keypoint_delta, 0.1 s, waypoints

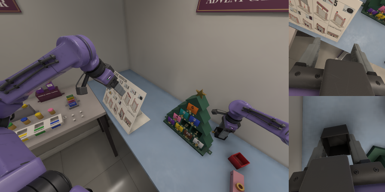R 479 584 369, 0 100 0, -42 0 -91, 53. L -129 269 387, 28 88 37, 80 0 -60, 72. Base. Camera 1468, 0 62 78, 100 0 0

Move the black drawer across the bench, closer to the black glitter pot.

R500491500498499495502499503 L500500499500500502500500502 B500500500
